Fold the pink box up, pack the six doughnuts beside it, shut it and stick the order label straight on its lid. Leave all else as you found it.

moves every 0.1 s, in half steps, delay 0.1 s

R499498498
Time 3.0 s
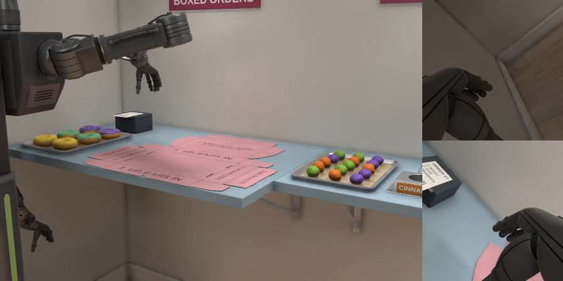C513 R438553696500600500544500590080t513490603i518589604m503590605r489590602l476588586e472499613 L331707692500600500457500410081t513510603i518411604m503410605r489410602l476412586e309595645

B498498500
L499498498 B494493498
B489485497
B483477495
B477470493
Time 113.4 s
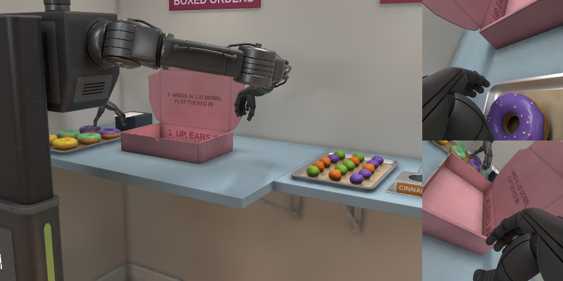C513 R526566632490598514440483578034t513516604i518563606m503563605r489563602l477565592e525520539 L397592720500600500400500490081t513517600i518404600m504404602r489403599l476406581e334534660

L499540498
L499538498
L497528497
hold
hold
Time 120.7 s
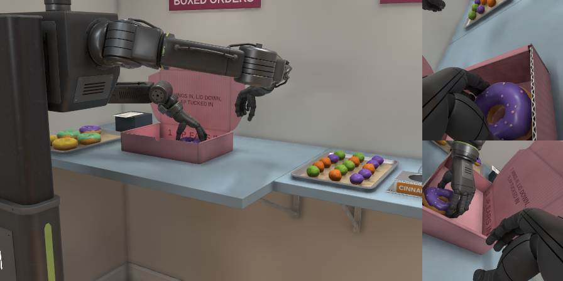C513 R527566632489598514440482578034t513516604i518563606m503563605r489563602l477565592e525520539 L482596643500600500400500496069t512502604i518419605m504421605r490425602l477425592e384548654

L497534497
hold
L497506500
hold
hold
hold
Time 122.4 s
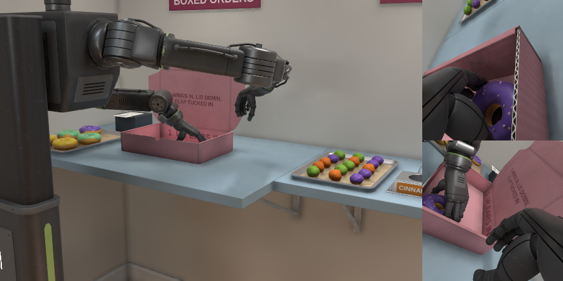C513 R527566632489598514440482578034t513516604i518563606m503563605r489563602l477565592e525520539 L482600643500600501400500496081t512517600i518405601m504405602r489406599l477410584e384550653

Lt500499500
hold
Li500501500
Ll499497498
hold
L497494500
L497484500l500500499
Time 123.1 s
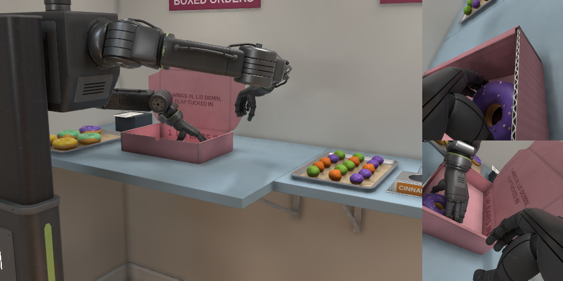C513 R527566632489598514440482578034t513516604i518563606m503563605r489563602l477565592e525520539 L482600643500600500400500496081t512517600i518404600m504404602r489403599l476405581e384550653

L497466500l500501500
L497436500e501470520
L495410504
L490404513l500500501
L482416525
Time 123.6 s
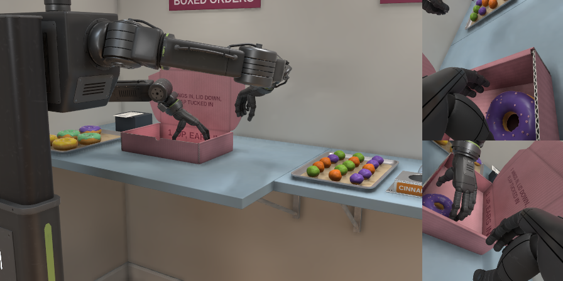C513 R527566632489598514440482578034t513516604i518563606m503563605r489563602l477565592e525520539 L481587644500600501400500496081t513517600i518404600m504404602r489403599l476406581e384544657

L467444538
L449468548500498500500
L428482560500494500500
L411488568500492500500
L399490576500492500500
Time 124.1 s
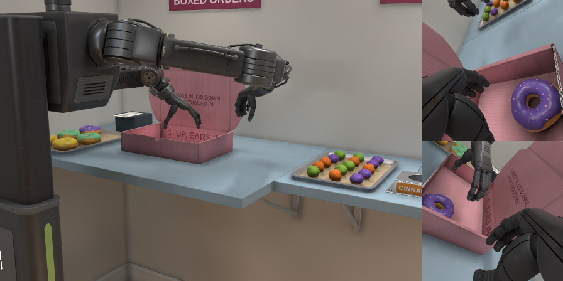C513 R527566632489598514440482578034t513516604i518563606m503563605r489563602l477565592e525520539 L472579653500600501400500494081t513517600i518404600m504404602r489403599l476407582e377541661

L393492578500492500500
L389494579498492501500e397474510
L389496579498490501500
L389496579498490501500
L389498579500490500500
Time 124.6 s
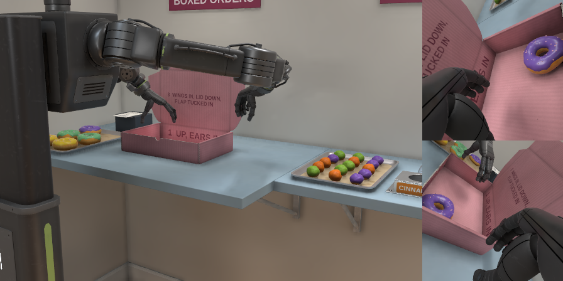C513 R526566632489598514440482578034t513516604i518563606m503563605r489563602l477565592e525520539 L448578673500600500401500486081t513517600i518404600m504404602r489403599l476407582e350536664

L389498579500490500500
L390498581500490500500
L390498581500490500500
L392498582500490500500
L393500584501490502500
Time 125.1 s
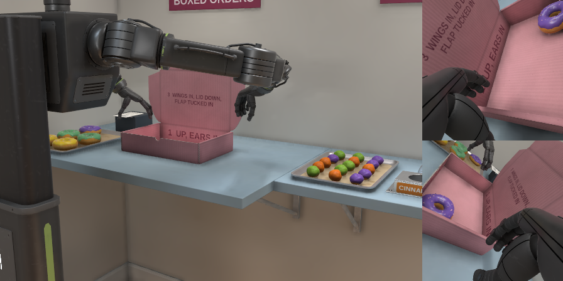C513 R526566632489598514440483578034t513516604i518563606m503563605r489563602l477565592e525520539 L424577691501600500402501479081t513517600i518404600m504404602r489403599l476407582e331530660

L394502585501490502500
L397504586501488502500
L397506586500488500500e474484490
L398510587500486500500e481486493
L398512587500488500500
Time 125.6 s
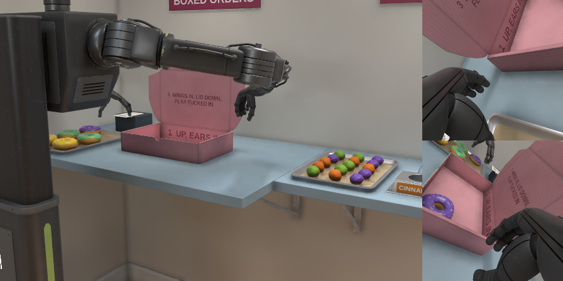C513 R526566632489598514440483578034t513516604i518563606m503563605r489563602l477565592e525520539 L404578708501600500404501472081t513517600i518404600m504404602r489403599l476407582e324527657

L400516586501488502500
L403518581501490502500
L412520576
L422526565501496502500
L434538558
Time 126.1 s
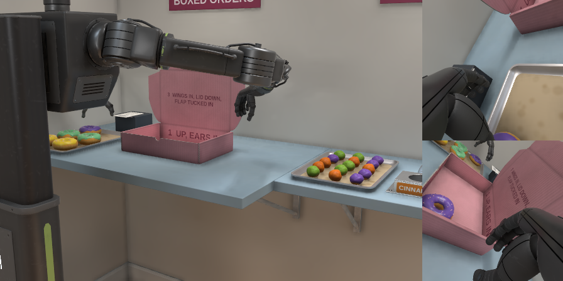C513 R526566632490598514440483578034t513516604i518563606m503563605r489563602l477565592e525520539 L383582726501600500406501465081t513517600i518404600m504404602r489403599l476407582e323527657

L445546546
L466536528
L483518511
hold
hold
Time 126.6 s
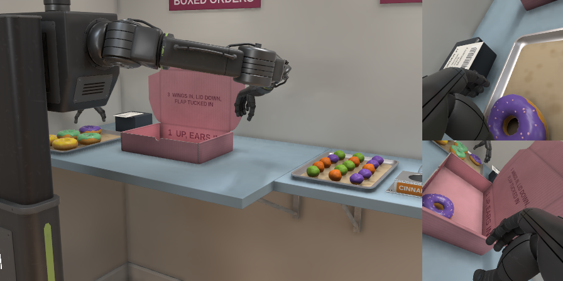C513 R526566632490598514440483578034t513516604i518563606m503563605r489563602l477565592e525520539 L374589734500600500406500465081t513517600i518404600m504404602r489403599l476407582e330531659

hold
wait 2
L502500496
L503498495
hold
hold
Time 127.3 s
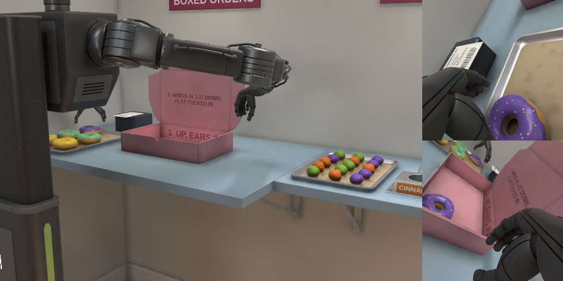C513 R526566632490598514440483578034t513516604i518563606m503563605r489563602l477565592e525520539 L375589734500600500406500465081t513517600i518404600m504404602r489403599l476407582e330531659

hold
L499500498
L496512501
L491526502
L493536501
L494540499
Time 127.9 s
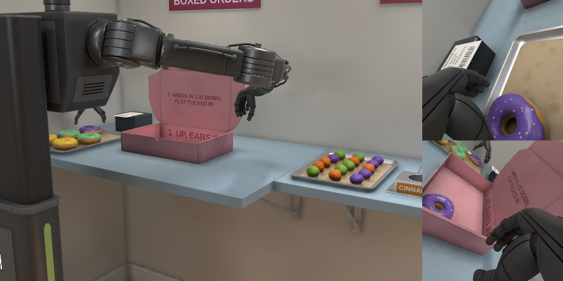C513 R526566632490598514440483578034t513516604i518563606m503563605r489563602l477565592e525520539 L374591734500600500406500465081t513517600i518404600m504404602r489403599l476407582e331532659

L499542498
L500540497
L500528497
hold
hold
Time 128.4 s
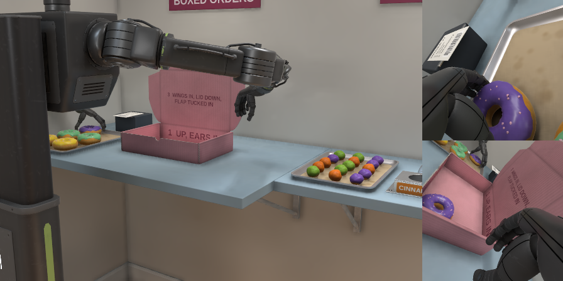C513 R526566632490598514440483578034t513516604i518563606m503563605r489563602l477565592e525520539 L374600735500600500406500465081t513517600i518404600m504404602r490403598l476407582e335536659

hold
L500502497r500502501
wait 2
Lt500498501i500501501m500503501r500504502l500506504
Lt500493504i500507504m500509504r500509504l500511507
Lt500489505i500511505m500512504r500513504l500512507
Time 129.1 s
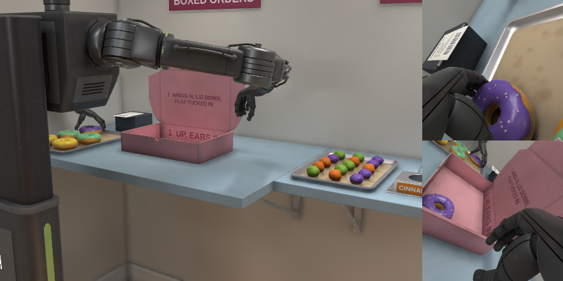C513 R526566632490598514440483578034t513516604i518563606m503563605r489563602l477565592e525520539 L374600735501600501406501465081t513516600i518404600m504404602r490402598l476408583e335536659

Lt500489504i500512504m500511503r500513504
Lt500488502i500510502m500511501r500513503
Li500508501m500509500l501504501
Lt500494500i500506500m500504499
Lt501500500i500506500m500504499r500509503
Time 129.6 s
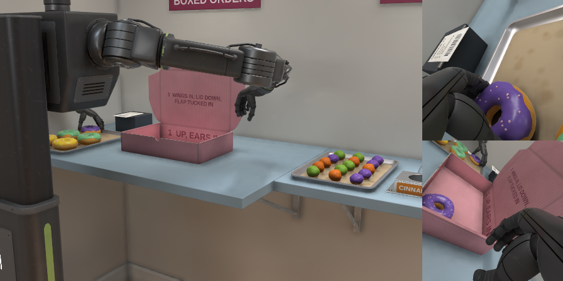C513 R526566632489598514440482578034t513516604i518563606m503563605r489563602l477565592e525520539 L374600735501600502406501465073t512504604i518418605m504420606r489408600l477422590e335536659

Lt500495501i500503501m500501500r500506501l500502501
Lt500492501i500503501m500502500r500509500
L500494497r500510500
L500480497
L499462498
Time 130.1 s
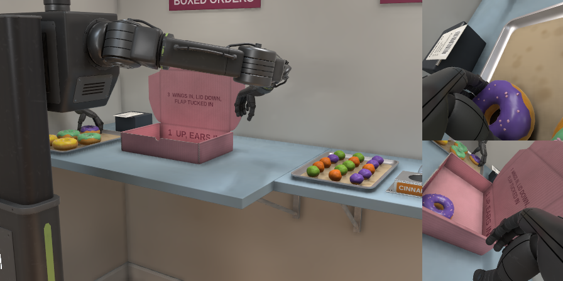C513 R526566632490598514440483578034t513516604i518563606m503563605r489563602l477565592e525520539 L374600735500600500406500465070t513502604i518419605m504421605r489424602l477424591e335536659

L499436498e474468500
L501420494e468460503
L514424483
L531440469499502498500
L554456450499504498500
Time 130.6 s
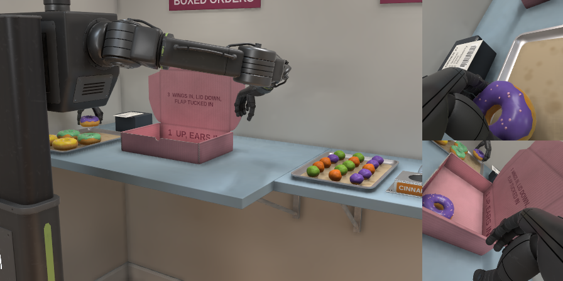C513 R526566632490598514440483578034t513516604i518563606m503563605r489563602l477565592e525520539 L375587734500600501406500465070t513502604i518419605m504421605r489425602l477424591e328529659

L574464433499506498500
L587470420500508500500
L595474414500510500500
L598480411500510500500
L601482411499510498500
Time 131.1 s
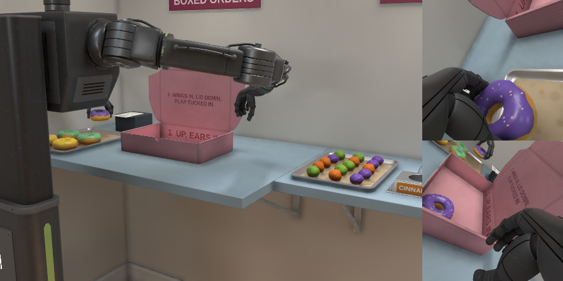C513 R526566632490598514440483578034t513516604i518563606m503563605r489563602l477565592e525520539 L390581721499600501405500469070t513502604i518419605m504421605r489425602l477424591e323526657

L601486411499510498500e515500508
L602488410499510498500
L599490410499510498500
L599492410499510498500
L598494411499510498500
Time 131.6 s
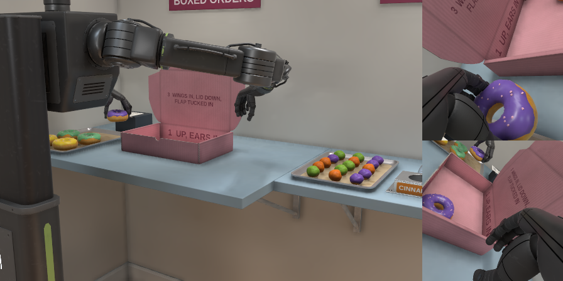C513 R526566632490598514440483578034t513516604i518563606m503563605r489563602l477565592e525520539 L411578702500600500403500476070t513502604i518419605m504421605r489425602l477424591e326527658

L599498413500510500500
L599498413500510500500
L599498415500512500500
L597498414499512498500
L597500414500512497500e582522515
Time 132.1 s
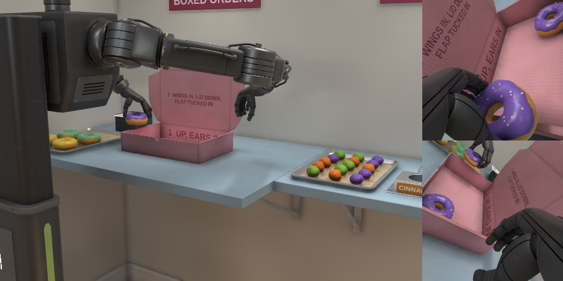C513 R526566632490598514440483578034t513516604i518563606m503563605r489563602l477565592e525520539 L433578683499600500401499483070t513502604i518419605m504421605r489425602l477424591e338532662

L597502414500512497500
L597502414502512499500
L597504414500512500500
L593506418500512500500
L564504442
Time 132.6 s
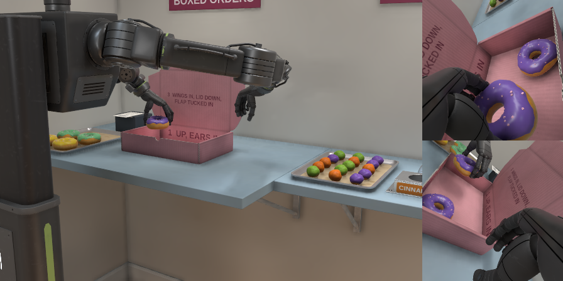C513 R526566632490598514440483578034t513516604i518563606m503563605r489563602l477565592e525520539 L456579663500600500400500493070t513502604i518419605m504421605r489425602l477424591e361538663

L531500469
hold
L497498500499502498500
hold
hold
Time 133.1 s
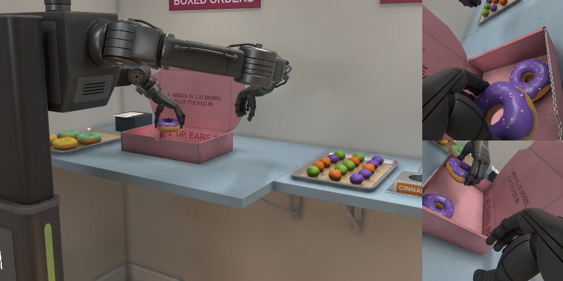C513 R526566632489598514440483578034t513516604i518563606m503563605r489563602l477565592e525520539 L463579657500600500400500496070t513502604i518419605m504421605r489425602l477424591e365539663

hold
hold
hold
L494500499
hold
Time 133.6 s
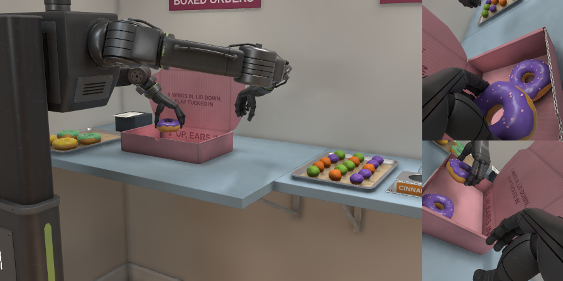C513 R527566632489598514440483578034t513516604i518563606m503563605r489563602l477565592e525520539 L463579657500600500400500496070t513502604i518419605m504421605r489425602l477424591e365539663

L494500499
hold
hold
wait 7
L497502500
L496524498
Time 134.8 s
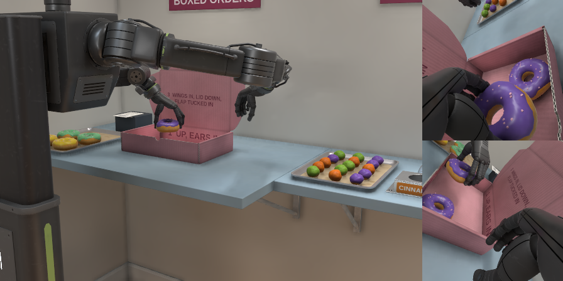C513 R527566632489598514440483578034t513516604i518563606m503563605r489563602l477565592e525520539 L462579657500600500400500496070t513502604i518419605m504421605r489425602l477424591e364539663

L495552494
L494572492
L492576491
L495572494
L496562495e504520489
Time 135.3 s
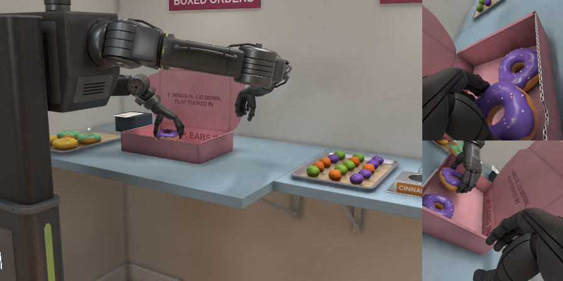C513 R527566632489598514440483578034t513516604i518563606m503563605r489563602l477565592e525520539 L462590657500600500400500496070t513502604i518419605m504421605r489425602l477424591e364544661

L497548497
L497530500
L496516498
hold
hold
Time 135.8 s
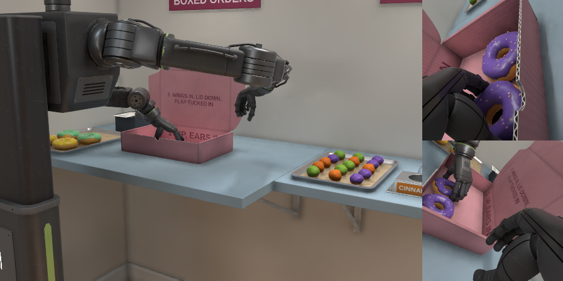C513 R527566632489598514440483578034t513516604i518563606m503563605r489563602l477565592e525520539 L461600656500600500400500496070t513502604i518419605m504421605r489425602l477424591e364547659

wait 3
Lt500496501m500501500
Lt500502500i500498500m500496500r500494500l499494498
Lt500510497i500490497m500488498r500485498l499486493
Lt500513496i500486496m500484497r501481497l499484491
Lt500511495i500489495m499487496r501484496
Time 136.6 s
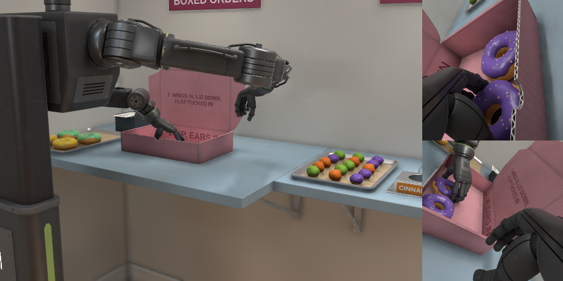C513 R526566632489598514440483578034t513516604i518563606m503563605r489563602l477565592e525520539 L461600656500600500400500496081t513510603i518412603m504413604r489415602l477416588e364548659

Lt500508497i499492497m500493498l500492495
Lt500503498i500498498m500498499r500497499
Lt500500501i500501500l499496497
Lt500499500
hold
Lt500499500
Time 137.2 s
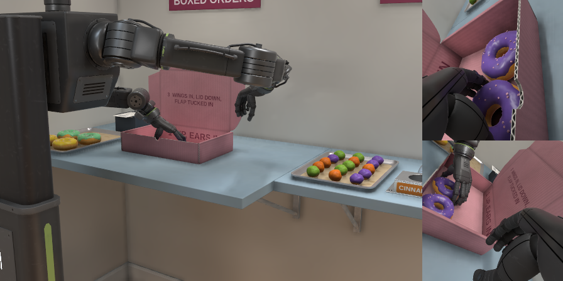C513 R526566632489598514440483578034t513516604i518563606m503563605r489563602l477565592e525520539 L461600656500600500400500496081t513517599i518405600m504404601r490404599l476407582e364548659

hold
L499496498
L499486498
L499468498
L498438501
L500414503
L501404507
